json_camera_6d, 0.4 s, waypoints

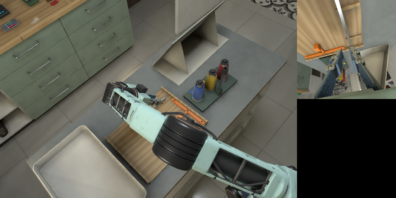R 26 2 1016, 50 6 87, -69 -57 44, 21. Base. Camera 968, -9 -53 -84
{"arm": {"position": [0.026, 0.002, 1.016], "rotation": [-0.522, 0.816, 0.247, -0.693, -0.575, 0.435], "gripper": 0.021}, "base": [0.000, 0.000, 0.000]}

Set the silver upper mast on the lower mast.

{"arm": {"position": [0.006, 0.032, 1.049], "rotation": [-0.437, 0.817, 0.376, -0.695, -0.573, 0.435], "gripper": 0.021}, "base": [0.000, 0.000, 0.000]}
